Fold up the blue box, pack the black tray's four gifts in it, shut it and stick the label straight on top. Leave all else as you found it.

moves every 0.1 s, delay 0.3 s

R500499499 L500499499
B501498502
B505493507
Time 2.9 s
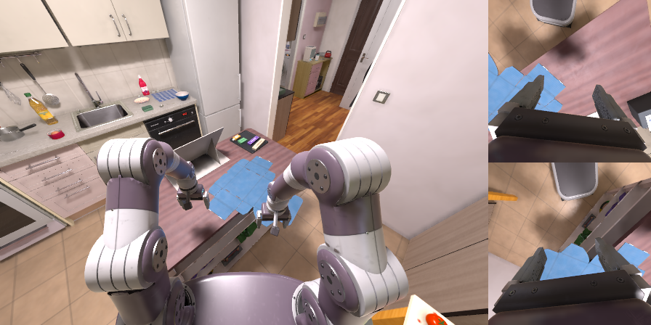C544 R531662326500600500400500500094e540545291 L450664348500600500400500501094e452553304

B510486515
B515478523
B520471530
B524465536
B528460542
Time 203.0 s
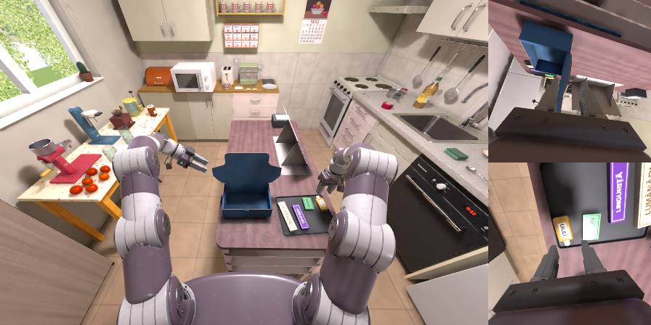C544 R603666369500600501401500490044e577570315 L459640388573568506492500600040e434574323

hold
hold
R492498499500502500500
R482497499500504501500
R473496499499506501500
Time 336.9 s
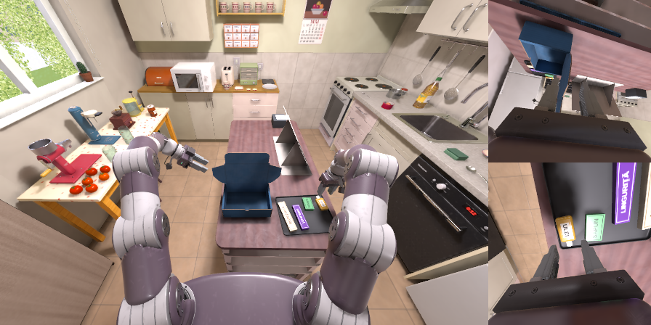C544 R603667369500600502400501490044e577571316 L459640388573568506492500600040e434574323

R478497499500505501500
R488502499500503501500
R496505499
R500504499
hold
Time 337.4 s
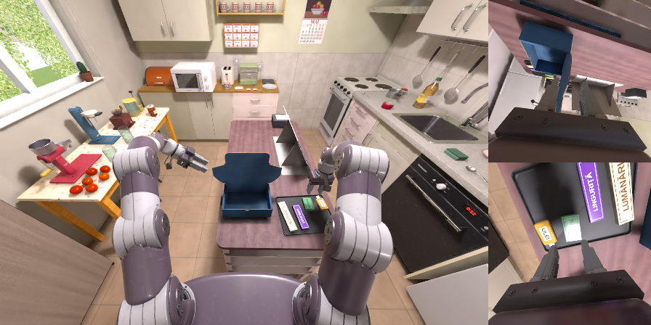C544 R589666369500600500400500502044e570567315 L459640388573568506492500600040e434574323

hold
hold
R508498499500498499500
R517497499500496499500
R526497499501494500500
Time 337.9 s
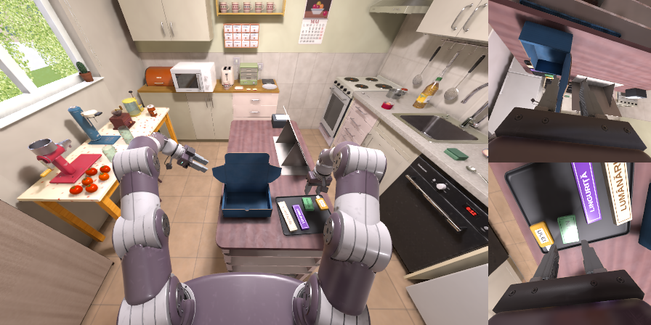C544 R588667369499600500400499503044e569568316 L459640388573568506492500600040e434574323

R531496499501492500500
R529496499501493499500
R522497499501495499500
R512502498501497499500
R504505499
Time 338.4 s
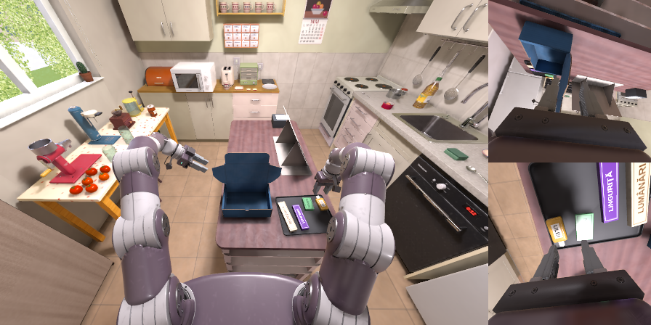C544 R600666369500600501400500493044e574569315 L459640388573568506492500600040e434574323

R500504499
R499501499500500500500
hold
hold
R492497499500502500500
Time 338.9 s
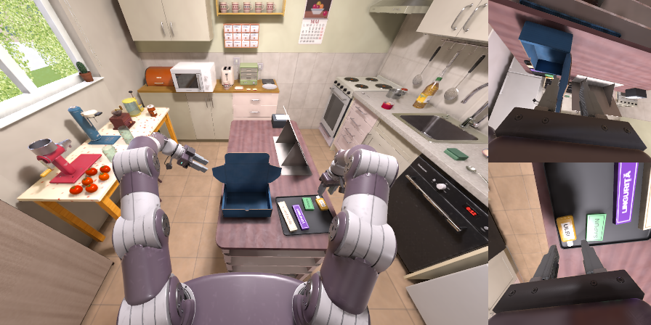C544 R604668369501600501401501489044e578571316 L459640388573568506492500600040e434574323

R483496499500504500500
R473495499499506500500
R468495499499508501500
R470495499499507501500
R477497499499505501500e489493503 Le501502501
R488502499500503501500
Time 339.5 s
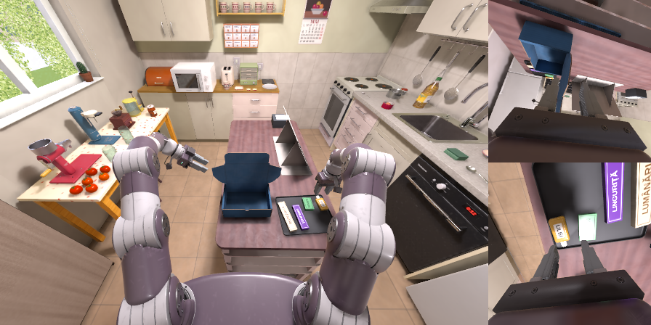C544 R597667369501600501400501494044e574569315 L459640388573568506492500600040e434574323

R496506499
hold
R500501499
hold
hold
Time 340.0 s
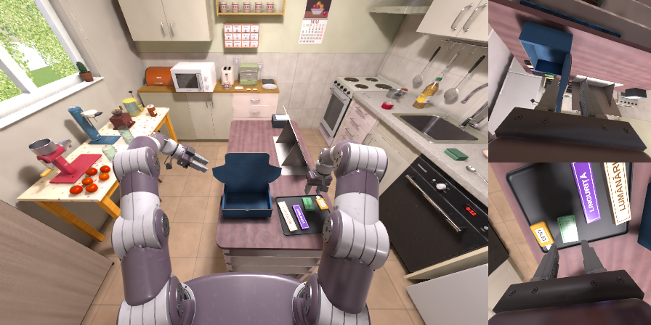C544 R588667369500600500400500503044e569567316 L459640388573568506492500600040e434575323

R509498499500498500500
R518497499500496499500
R527496498501494499500
R531496498501492500500
R529496499501493500500
R523497499501495499500
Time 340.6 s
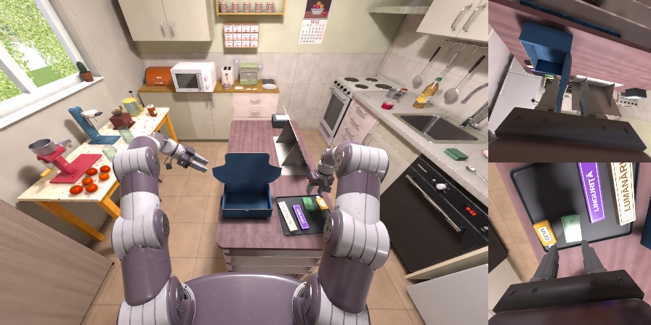C544 R592667369500600500400500500044e571568316 L459640388573568506492500600040e434575323

R512501499
R503505499500499499500
R500504499
hold
hold
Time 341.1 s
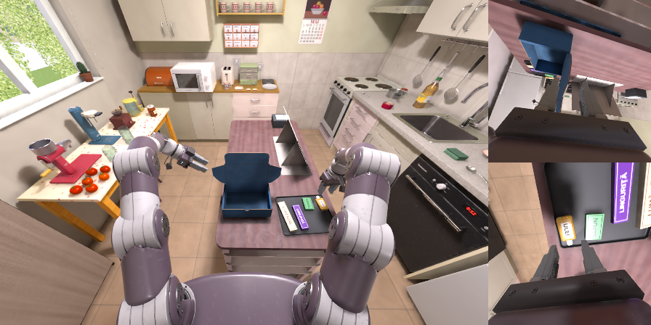C544 R604666369500600501401500489044e578570316 L459640388573568506492500600040e434575323

R492498499500502500500
R483497499500504500500
R473496499500506501500
R468495499499507501500
R471495499499507501500
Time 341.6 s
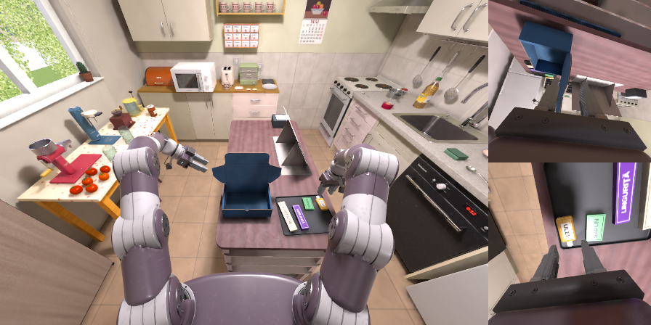C544 R603667369501600501400501490044e577570316 L459640388573568506492500600040e434575323

R478497499499506501500
R488502498
R496506498
R500505499500500500500
hold
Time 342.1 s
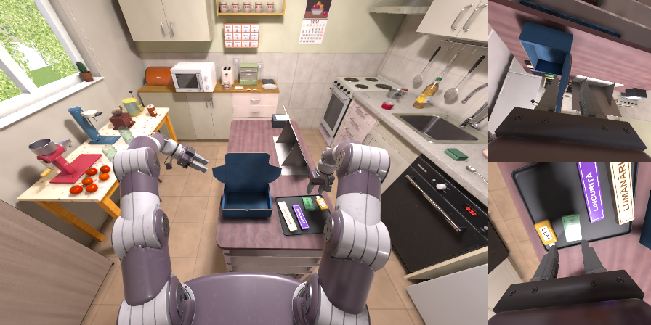C544 R589666369500600500400500502044e570567316 L459640388573568506492500600040e434575323

hold
hold
R508498499501498500500
R517496499501496500500
R526495499501494500500
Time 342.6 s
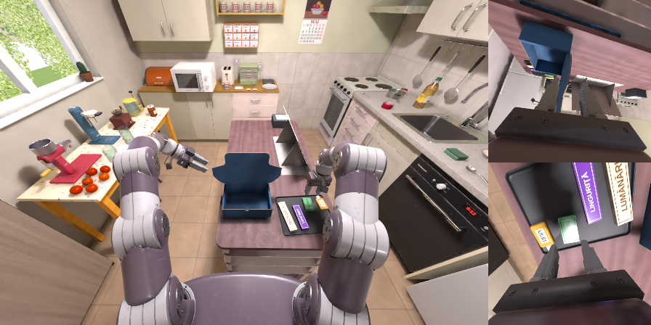C544 R588668369500600500400500503044e570567317 L459640388573568506492500600040e434575323

R531495499501493499500
R529496499501493499500
R522497499501495499500
R512501499500497499500
R503505500
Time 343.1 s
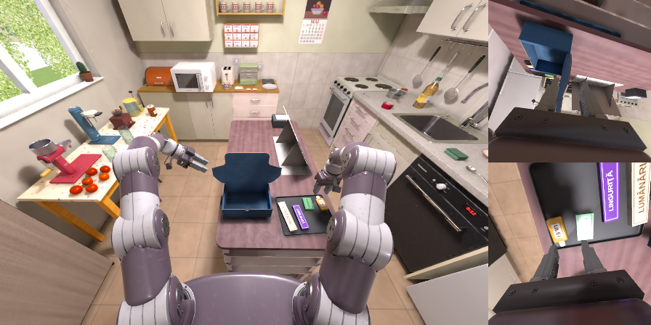C544 R600666369500600501400500493044e575568316 L459640388573568506492500600040e434575323

R500505499500500500500
R499501499
hold
hold
R492498499500502500500
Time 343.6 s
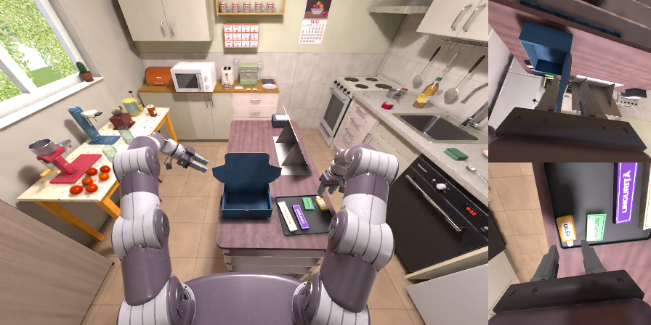C544 R604668369500600501401501489044e578571316 L459640388573568506492500600040e434575323

R483497499500504500500
R473496499499506500500
R468495499499507500500
R470495499499507501500
R477497498500506501500
R487502498500503501500
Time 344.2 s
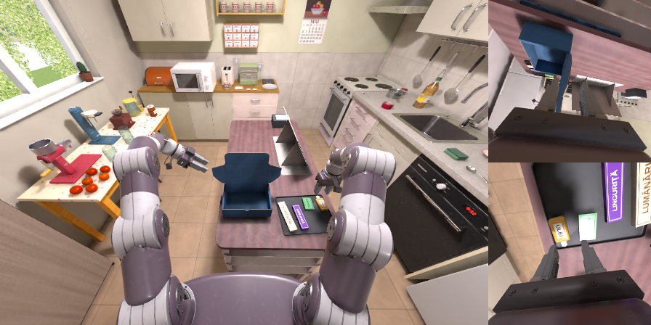C544 R598667369501600501400501495044e574569316 L459640388573568506492500600040e434575323

R496505499
R500504500
hold
hold
R500499498
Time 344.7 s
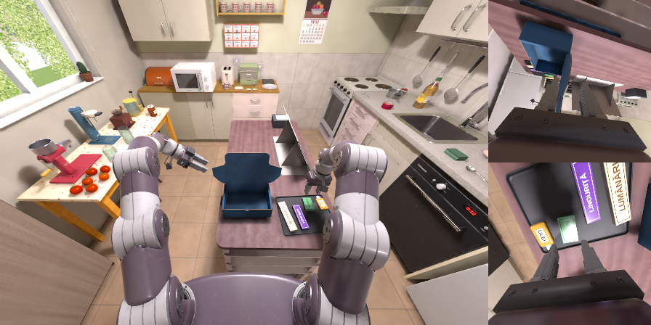C544 R588667369500600500400500503044e569567316 L459640388573568506492500600040e434575323

R501499498
R508498499500498500500
R517497499500496500500
R526496499501494499500
R531496499501492499500
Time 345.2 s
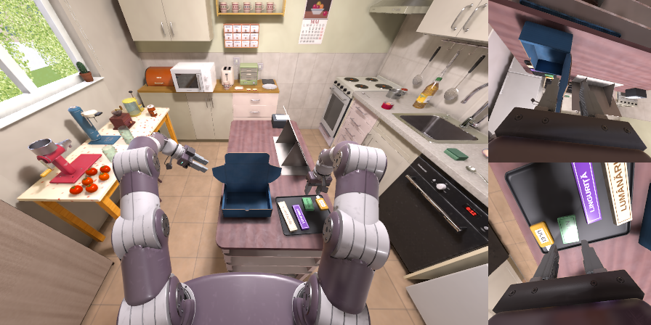C544 R588667369500600500400500502044e570567316 L459640388573568506492500600040e434575323

R529496498501493499500
R523497498501495499500
R512501499501497500500
R503505499
R500504499
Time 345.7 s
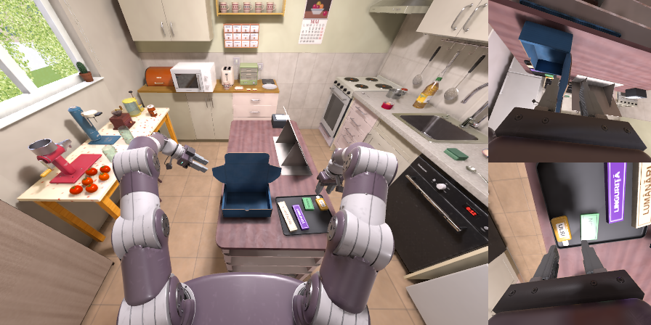C544 R602666368500600501400501491044e576569316 L459640388573568506492500600040e434575323

hold
hold
hold
R492498499500502500500
R483497499499504500500
R473496499499506500500
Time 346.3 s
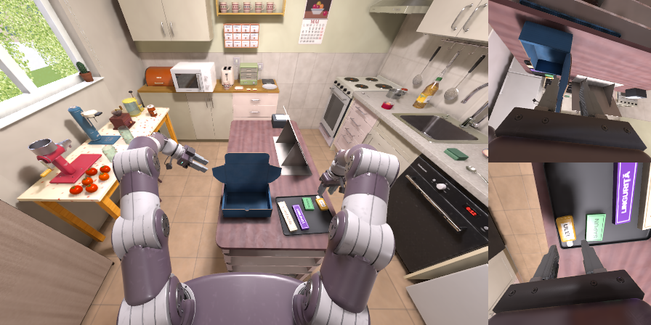C544 R604667368500600502401500489044e578571316 L459640388573568506492500600040e434575323

R468495499499508500500
R471496499499507501500
R477497500500505501500
R487502500500503501500
R496505499
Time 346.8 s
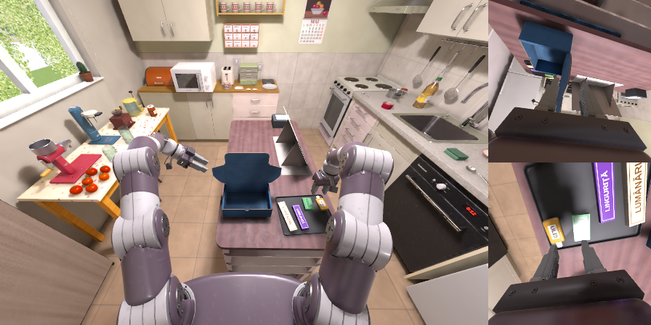C544 R594666369501600500400501498044e572568316 L459640388573568506492500600040e434575323

hold
R501501499500500500500
hold
hold
R508498498500498500500
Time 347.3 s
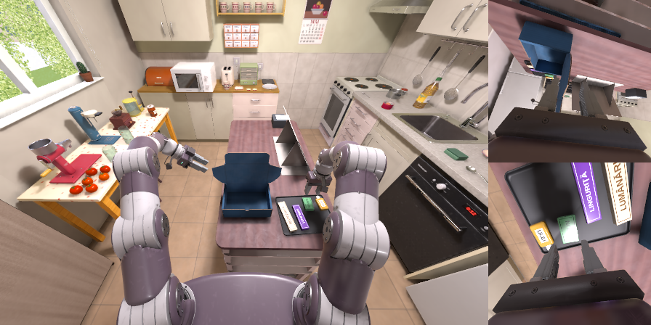C544 R588667369500600500400500503044e569567316 L459640388573568506492500600040e434575323

R517497498501496500500
R526496498501494499500
R531495499501492499500
R529496499501493499500
R523497499501494499500
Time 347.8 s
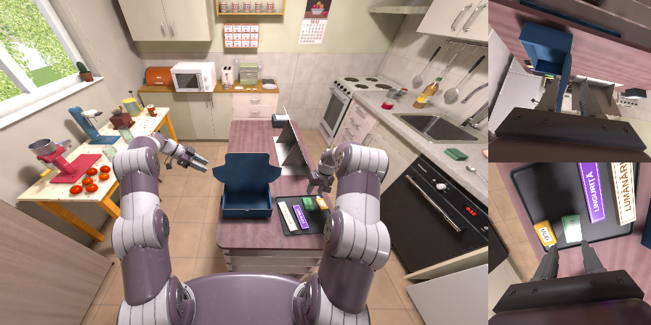C544 R592667369500600500400500500044e572568316 L459640388573568506492500600040e434575323

R512502498
R503505499
R500504499500500500500
hold
hold
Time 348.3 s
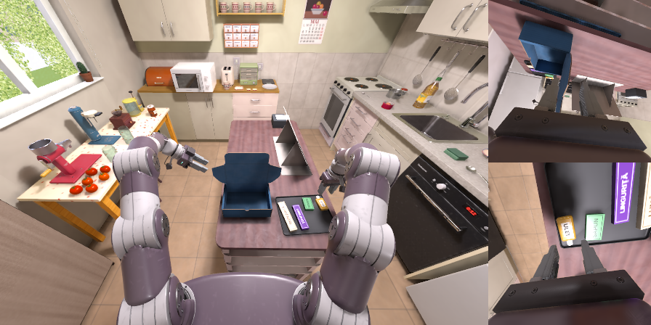C544 R604666368501600501401501489044e577570316 L459640388573568506492500600040e434575323

hold
R491498499500502500500
R482497499500504500500
R473496499499506500500
R469494499499508501500
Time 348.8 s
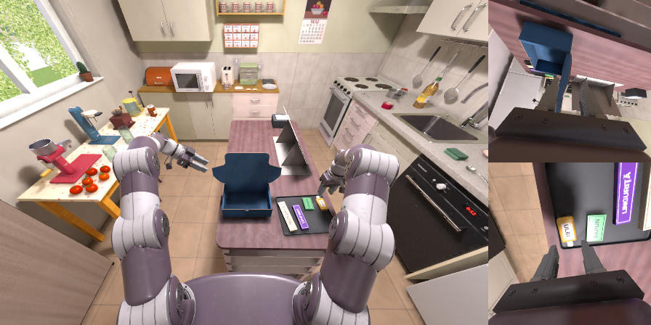C544 R604668368501600501401501489044e578571316 L459640388573568506492500600040e434575323

R470495499499507501500
R477497499500506501500
R487502499
R496505499
R500505499
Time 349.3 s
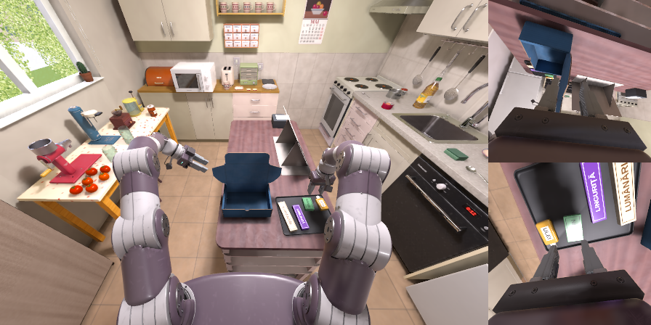C544 R590666369500600500400500501044e571567316 L459640388573568506492500600040e434575323

R501501499500500500500
hold
hold
R508498499500498500500
R517497500500496500500
R527496500501494499500
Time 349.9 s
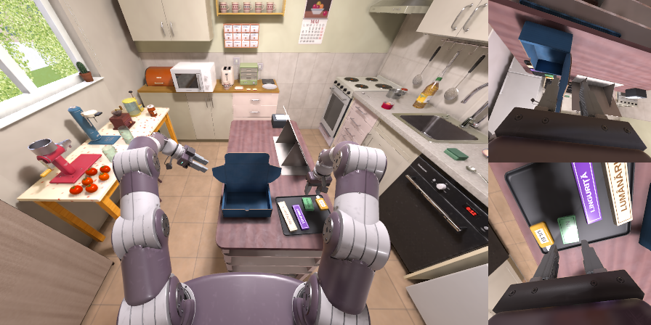C544 R588668369500600500400500503044e569567316 L459640388573568506492500600040e434575323

R531496499501492499500
R529495499501493499500
R523496499501495500500
R513501499501497500500
R504506499
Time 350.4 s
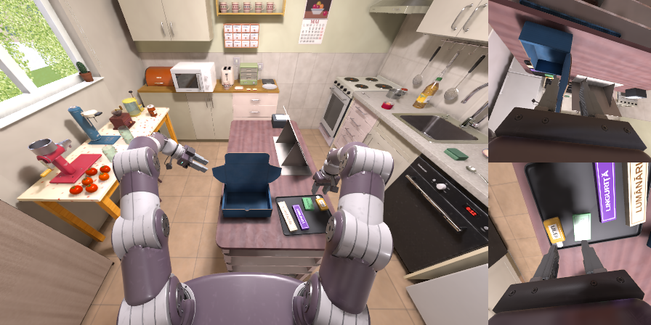C544 R598666369500600501400500494044e574569316 L459640388573568506492500600040e434575323

R500505500500500499500
hold
R499499499
hold
R498499498
